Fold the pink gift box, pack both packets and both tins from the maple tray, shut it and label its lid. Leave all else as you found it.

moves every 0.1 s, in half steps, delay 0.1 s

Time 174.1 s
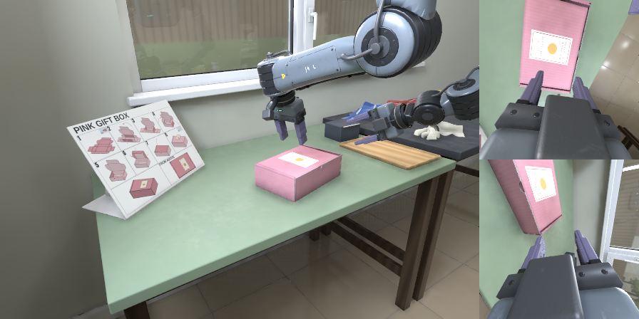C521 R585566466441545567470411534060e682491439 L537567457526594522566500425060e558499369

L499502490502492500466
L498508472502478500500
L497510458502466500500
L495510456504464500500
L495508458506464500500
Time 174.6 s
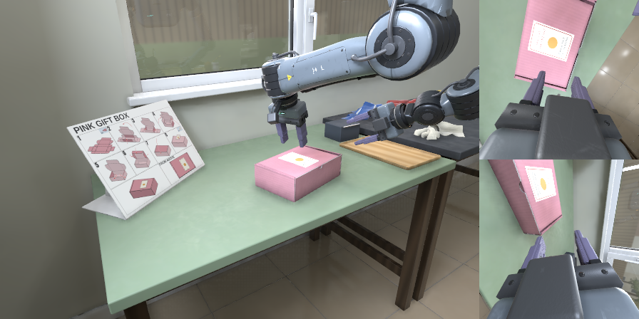C521 R585566466441545567470411534060e682491439 L536568451521594528579501438039e562499357

L495508456504464500500
L495510456504466500500
L495510456504466500500
L495512456504464500500
L495512456504464500500
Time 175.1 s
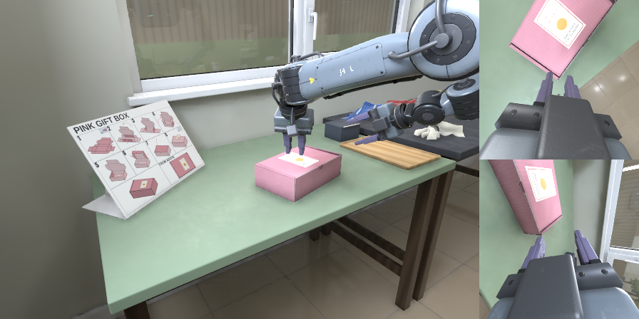C521 R585566466441545567470411534060e682491439 L534570439510592537595503468026e567497339

L495514458504464500500e527482452
L495514458504464502500e529480460
L497516458504464502500
L495518458504466500500
L493518457504466500500
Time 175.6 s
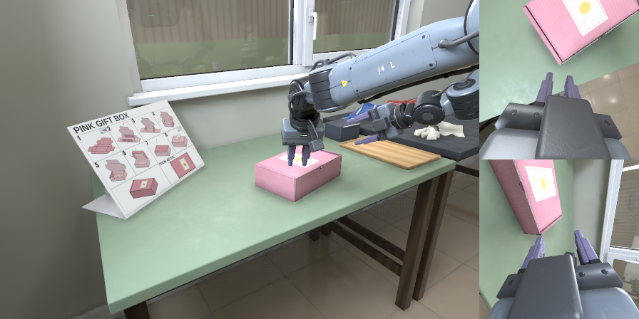C521 R585566466441545567470411534060e681491439 L533574427495591541600504502026e575492328

L493518459504464500500
L495520458504464500500
L495522458502464500500
L495524458502464502500
L495524458504466502500
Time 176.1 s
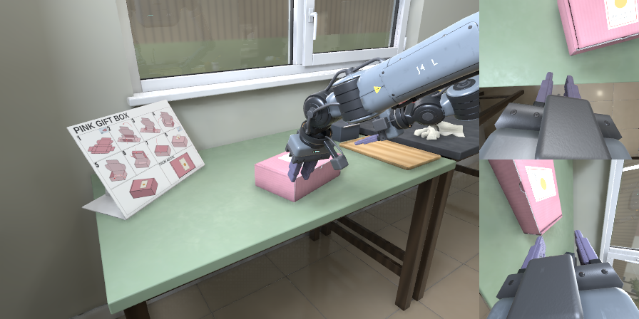C521 R585566466441545567470411534060e681491439 L531580415481590540594504535026e584487325

L497522458504466500500
L495522458504464500500
L495524458504464500500
L495524458504464500500e512494499
L495522458502464500500e506496496
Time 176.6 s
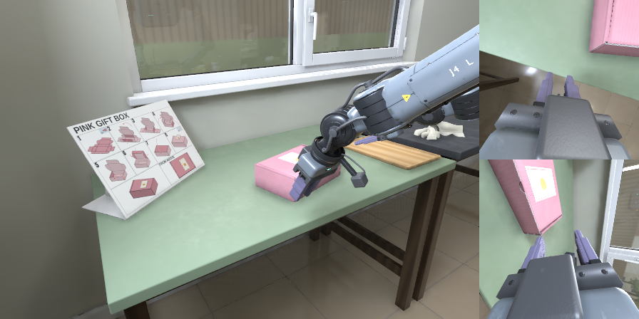C521 R585566466441545567470411534060e681491439 L530586404468588535577502564026e591484326

L495522456502466500500e506496500
L497524456504464500500e504498498
L495524456504464502500e496500496
L496518468502474502500e496502498
L499508486502488500500e498500500
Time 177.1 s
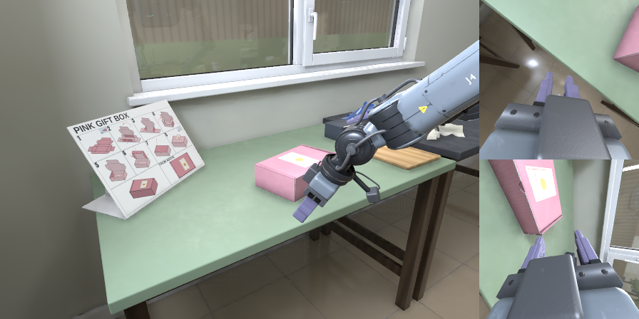C521 R585566466441545567470411534060e682491439 L529592393458587526554500584026e591483325

L500502498
hold
hold
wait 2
L500498504
hold
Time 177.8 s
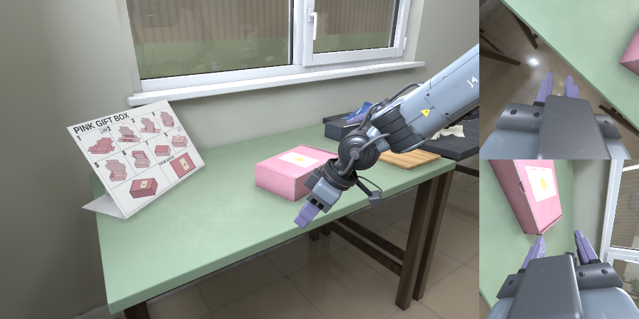C521 R585566466441545567470411534060e681491439 L529593391457587525549499587026e591483325

hold
hold
hold
Le489504491
Le479506485
hold
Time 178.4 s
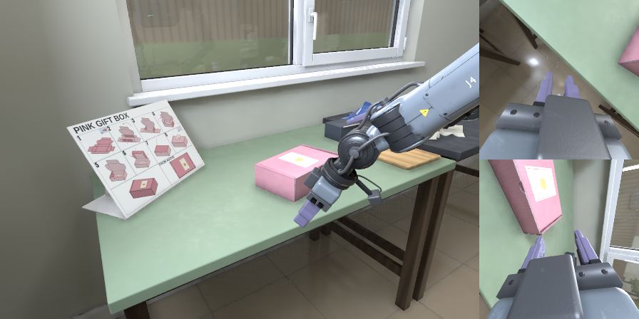C521 R585566466441545567470411534060e682491439 L529593391457587525549499587026e589484324

hold
hold
B501500500
B506503500
B514508500
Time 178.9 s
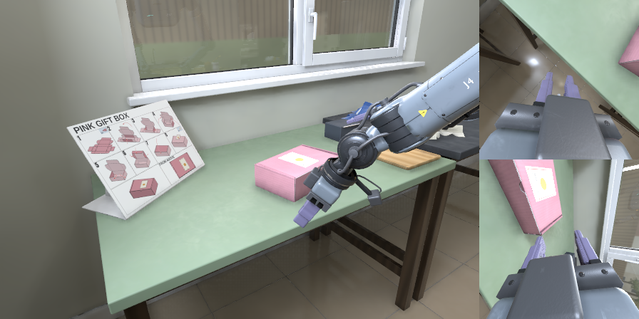C521 R585566466441545567470411534060e681491439 L529593391457587525549499587026e588484323

B522513500
B530517500
B537521501
B543524501
B549527501
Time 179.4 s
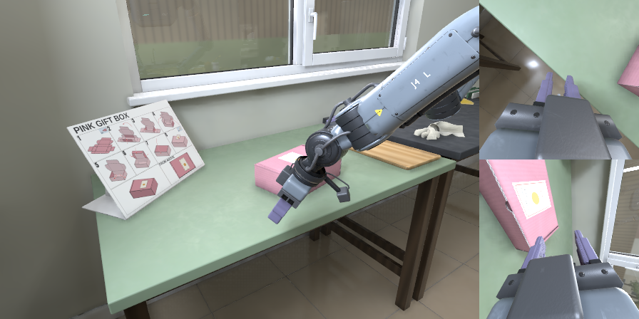C521 R568566472441545567470411534060e667491444 L512593397457587525549499587026e574484328

B553530501
B556532501
B558533500
B559533500
B559533501
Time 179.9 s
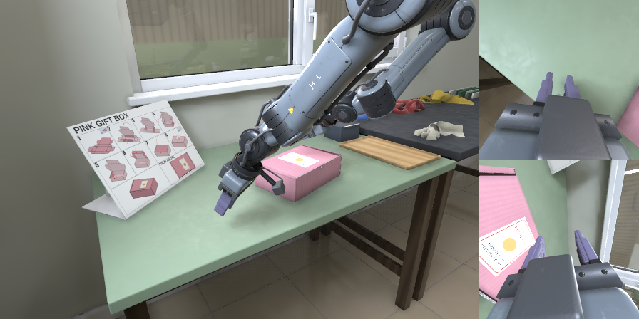C521 R531566485441545567470411534060e628491458 L475593410456587525549500587026e536484342

B558533501
B556532501
B552530501
B547527501
B541523501
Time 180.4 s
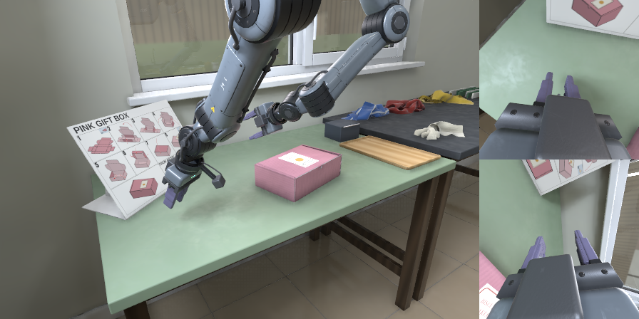C521 R498566496441545567470411534060e595491470 L443593421456587525548500588026e503484354

B535520500
B529516500
B521512500
B513507500
hold
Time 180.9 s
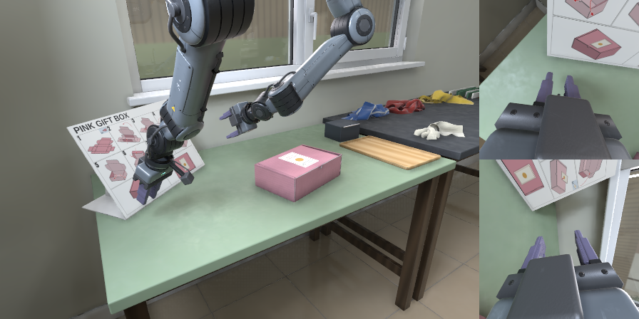C521 R482566502441545567470411534060e580491475 L427593427456587525548500588026e488484359

hold
hold
hold
hold
hold
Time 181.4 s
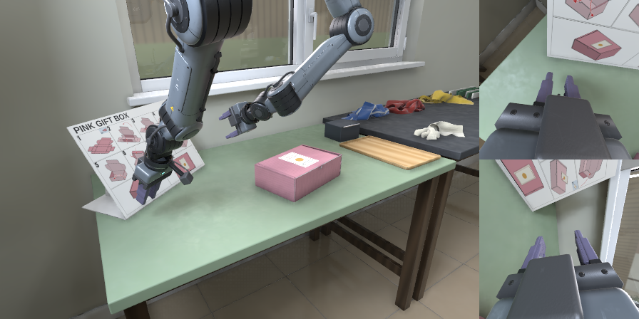C521 R483566502441545567470411534060e580491475 L428593427456587525548499588026e488484359

hold
L481522511500498500500
L460546521500494500500
L454550527500494500500
L460542521500494500500
L469526514
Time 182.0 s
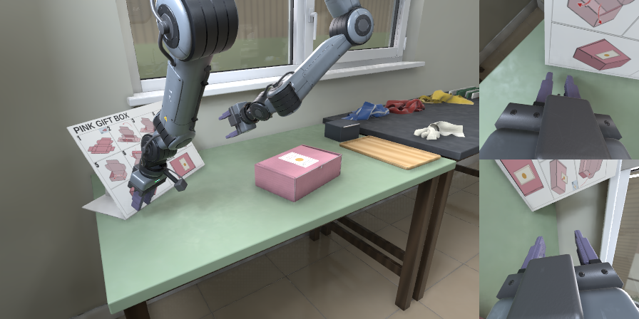C521 R483566502441545567470411534060e580491475 L420602431455587523545500589026e481491368

L477510512
L477504510498502500500
L477502512498506500500
L473500516500510500500
L469502520500514500500
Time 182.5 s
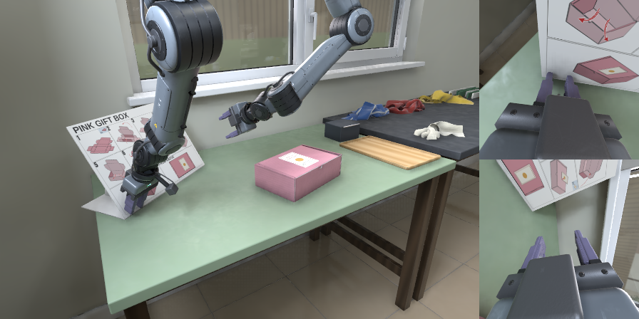C521 R483566502441545567470411534060e580491475 L414604434456587523546500589026e477493371

L466502524500516500500
L468502526500516500500
L470504526500516498500
L470506528500516498500
L470504528500516498500
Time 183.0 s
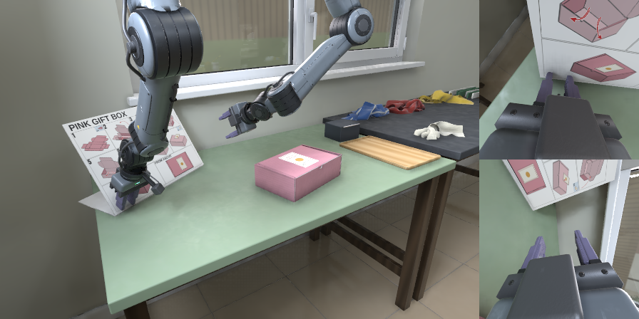C521 R483566502441545567470411534060e580491475 L405604440459587529559501581026e467496371

L472500528502514498500
L472502528502514500500
L472504530500516500500
L474502532500516498500
L476502528500514498500
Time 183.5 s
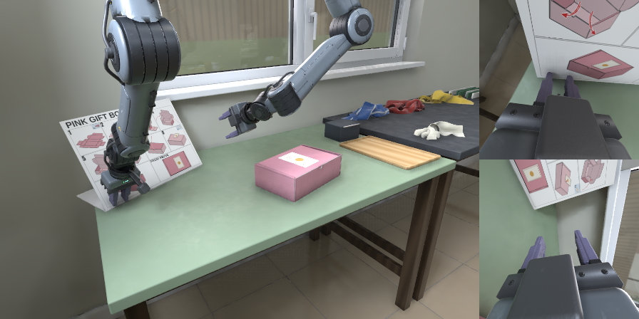C521 R483566502441545567470411534060e580491475 L398604448464586535570500572026e458498374

L487502517500508500500
L497502508500504500500
hold
hold
hold
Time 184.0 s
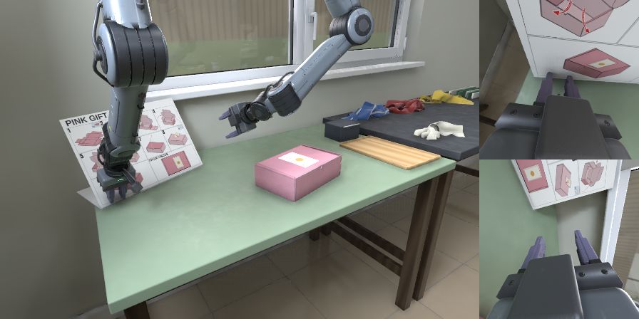C521 R483566502441545567470411534060e580491475 L395604451466587537574500568026e455499375

L500500500
hold
L500500498
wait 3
R481516521496498496470 L505488488504498502500
R459534541492494493500 L505476478508496507500
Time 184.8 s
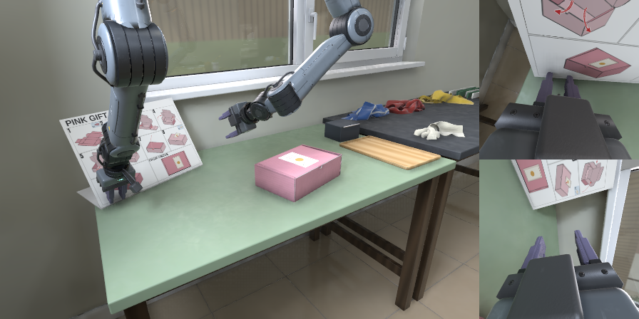C521 R483566502441546566469411534060e579491476 L395604451466586537573500568026e456498373

R450540551492492493500 L488472475507494509500
R454540551493494491500 L467470480507494509500
R453540549493494491500 L455468479507496509500
R453540549491494491500 L451468477508496507500
R455540549491492491500 L451470479508494507500
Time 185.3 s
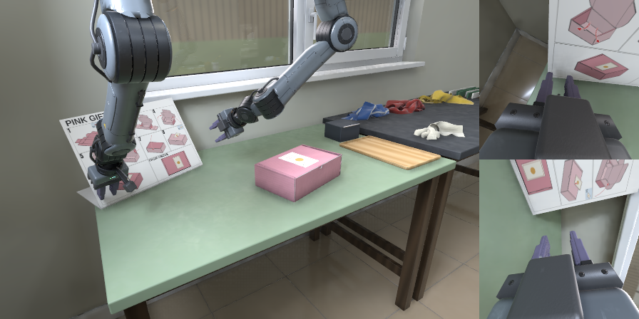C521 R469577516441554559461416538030e568495485 L389596444458581541570500571026e458496365

R455538549493492491500 L451470481507494509500
R457536545492494493500 L455472481507496509500
R460536535494496496500 L457476483507496509500
R464534530 L464496498
R466532526 L473516512
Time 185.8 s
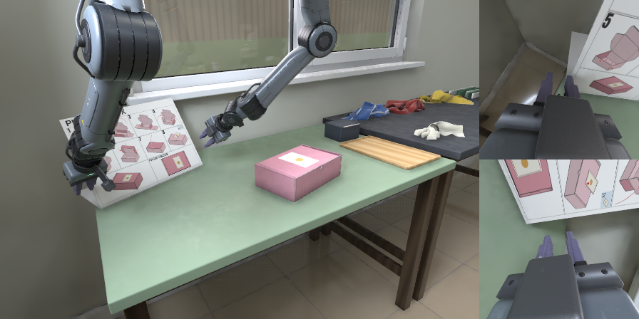C521 R457588528441561553455421541030e555497490 L376589439450575544567500574026e455495363

R468530524 L478528523502500500500
R471528520 L482530523
R481518511 L491518513
L498506504
hold
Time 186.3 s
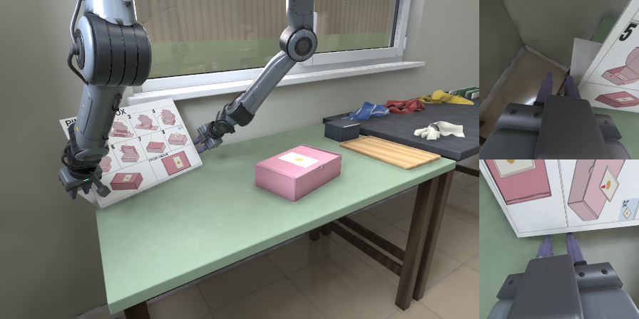C521 R450594533441561553455421541030e544498490 L371594444450574545567500574026e450498369

hold
R496498498 L504500506
R494500494 L507500509
R495500492 L509500509
R495500492 L508500507
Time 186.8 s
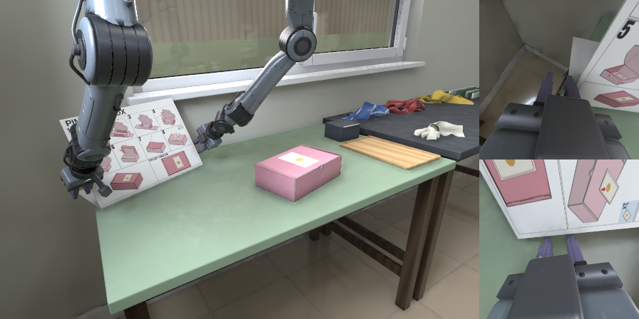C521 R450594532441561553454421541030e544498490 L373595445450574545567500574026e450498370

R494500494 L504500504
hold
hold
L500500502
L502500502
hold
L502500502
hold
hold
R496500496
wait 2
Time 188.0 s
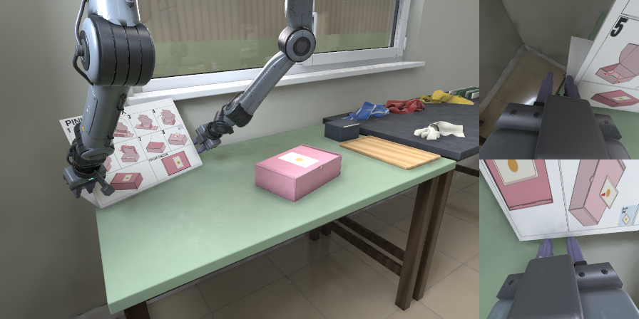C521 R449594531441561553454421541030e543498489 L373595445450574545567500575026e451498370

L504500504
R494500494498500500500 L504500506
R498500494498502500500 L503500510500504500500
R505500492500504500500 L501500516500506500500
R511500491500506500500 L498500524500508500500
R515500491498508502500 L496500530500510498500
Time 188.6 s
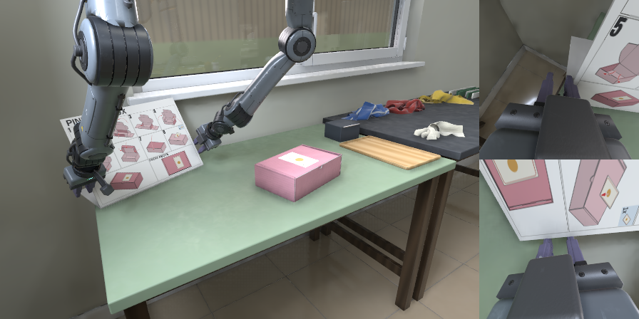C521 R451594531444562555455421542030e544499488 L373595447451574546569501573025e449498371

R517500489498510502500 L496500534502514498500
R521500489500512500500 L495498538502516500500
R521498487500512500500 L495498538500516500500
R523498488500514502500 L497500540500514500500
R521498487500514502500 L497500540502514498500
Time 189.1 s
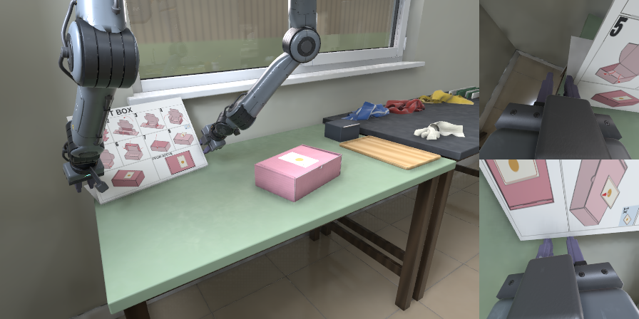C521 R457594529450562561460421547030e546499484 L370595455456575550576501565025e443499374

R521500485498512500500 L497500540502516498500
R521500485498512502500 L499498542502516500500
R521498485500514502500 L501498542502516500500
R519498485500512500500 L503500538500516498500
R513500485500510500500 L502498532500514498500
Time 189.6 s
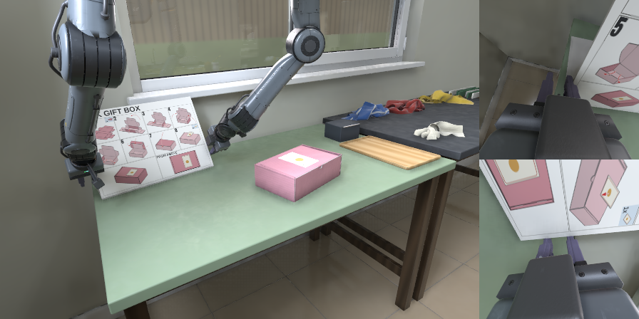C521 R465594526459562567467421552030e548500478 L368595466464574556585501553025e435499381

R509500489500508502500 L504500526502510500500
R505498490500506502500 L505500520502508500500
R501498492 L507500513
hold
L508500505
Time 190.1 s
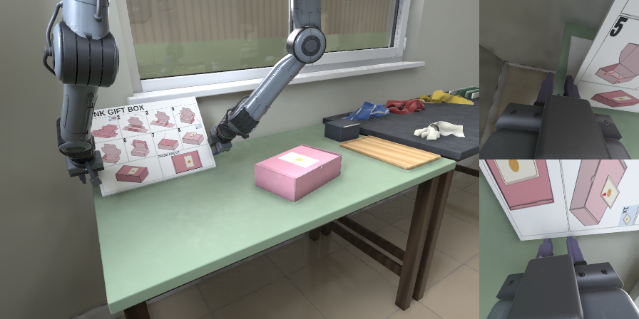C521 R468594525463561569470421554030e548500476 L368595469467574558587501549025e432498383

hold
R494500498
R500500500 L502500502
R506500502 L496500500
R510498507 L490500495
R516496505 L489496489
R521484487 L498480476
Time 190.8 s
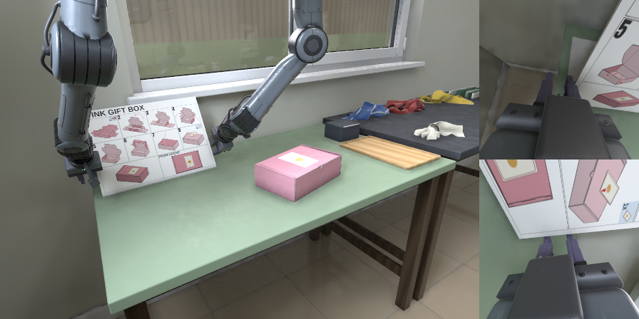C521 R469594526462561569470421554030e549500476 L367595469467574559588500548026e431498383

R528470468e548492499 L509462462
R535462458 L513452455
R533456460500500500540 L517448459500500500540
R527450460500500500540 L517442461500500500540
R523446457500500500540 L519438463500500500540
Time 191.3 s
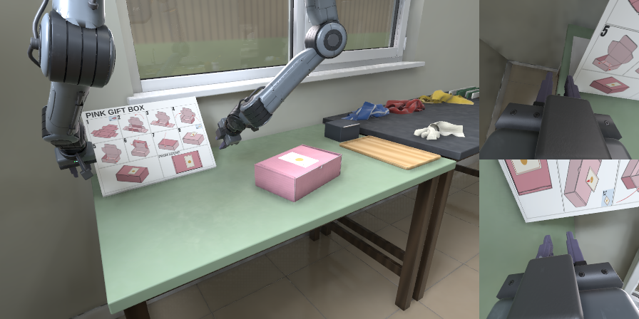C521 R478583516462562569470421554030e564497475 L370581458468574558588500548026e438496365

R523446457500500500540 L519436463500500500540
R523444457502500500540 L520438465500500500540
R525444456502502500529 L519438463502500500540
R523448459 L518442465502500500527
R514468475500500500500 L511464479500500500500
